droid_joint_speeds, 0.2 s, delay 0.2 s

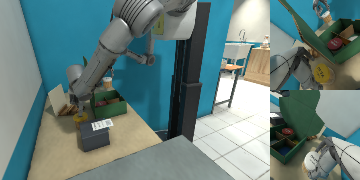R joints -3 16 -30 127 10 -78 21, 455 -122 146, -6 16 -99, 95 32 -1, 42, tips 12 10 134, 16 89 135, 7 47 71, -11 45 62. L joints 59 57 -103 80 -29 17 84, 606 233 104, 12 3 -99, -30 96 -1, 58, tips 10 0 134, 16 -102 135, 7 -47 81, -11 -44 71. Torso joints 893. Base. Camera 454 915 467, -18 -91 -38, -98 21 -2

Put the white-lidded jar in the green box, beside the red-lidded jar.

[0.29, -0.18, -0.38, -0.01, 0.10, -0.19, -0.11, 0.74, 0.000, 0.000, 0.000, 0.000, 0.000, 0.000, 0.000, 0.000, 0.000, 0.000, 0.011, -0.003, 0.00, 0.00, 0.00, 0.01, 0.00, -0.01, 0.00, 0.44, 0.000, 0.000, 0.000, 0.000, 0.000, 0.000, 0.000, 0.000, 0.000, 0.000, 0.000, 0.000, 0.000, 0.000, 0.000, 0.00]
